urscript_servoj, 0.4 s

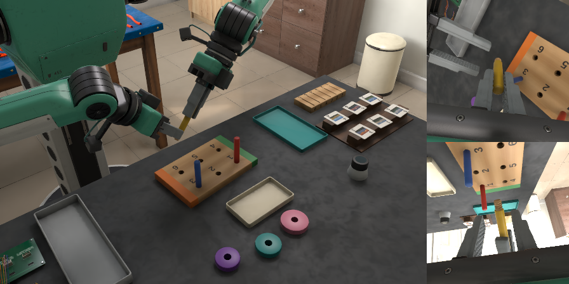R joints 80 43 -77 108 -76 57 152, 564 -42 978, 3 70 -71, -100 4 1, 36. L joints 95 38 -93 104 115 -54 72, 565 17 992, -3 -65 -76, -26 74 -62, 13. Torso joints 572. Camera 1118 -447 1464, -57 55 -61, 71 71 -3
servoj([1.3893, 0.7470, -1.3465, 1.8781, -1.3228, 1.0024, 2.6454]) # right
rq_move(172) # right
servoj([1.6552, 0.6655, -1.6262, 1.8121, 2.0138, -0.9339, 1.2594]) # left
rq_move(225) # left
set_torso([0.572])

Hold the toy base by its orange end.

servoj([1.3716, 0.7772, -1.3881, 1.8826, -1.3741, 1.0273, 2.6234]) # right
servoj([1.8132, 0.6464, -1.7855, 1.8325, 1.9638, -1.0577, 1.7326]) # left
rq_move(254) # left
set_torso([0.573])
